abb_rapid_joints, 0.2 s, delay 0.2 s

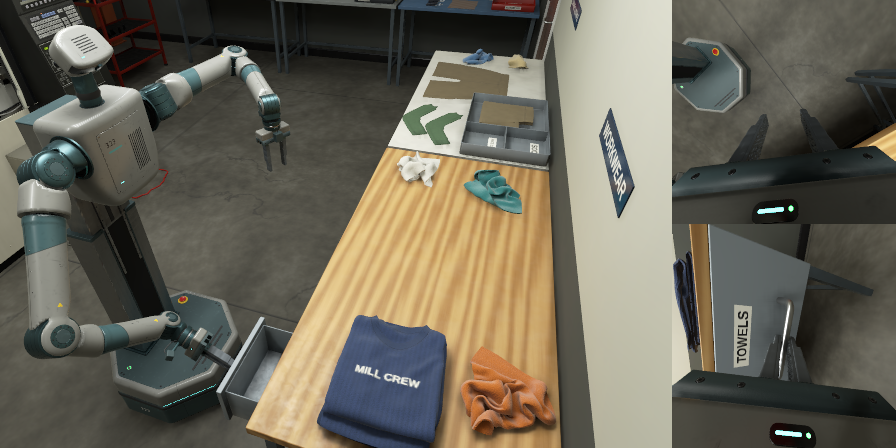R joints 28 45 -91 97 -40 -60 23, 554 -275 681, 87 0 -49, -49 0 -87, 12. L joints 109 85 -121 131 83 -80 16, 397 449 987, 0 0 -100, 50 87 0, 60. Torso joints 788. Base. Camera 1147 -935 1941, -26 73 -63, 95 33 -2
T_ROB_R: MoveAbsJ [28.1,45.2,-90.9,97.3,-39.6,-59.6,23.4], vmax, fine, tool0;
T_ROB_R: g_MoveTo 11.8;
T_ROB_L: MoveAbsJ [109.4,84.5,-121.2,130.6,83.3,-79.6,16.5], vmax, fine, tool0;
T_ROB_L: g_MoveTo 60.3;
Set_torso [788.3];
Set_base [0.0,0.0,0.0];

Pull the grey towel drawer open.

T_ROB_R: MoveAbsJ [24.2,46.9,-91.2,101.2,-42.7,-62.7,23.8], vmax, fine, tool0;
T_ROB_R: g_MoveTo 0.0;
Set_base [0.1,-0.1,0.0];
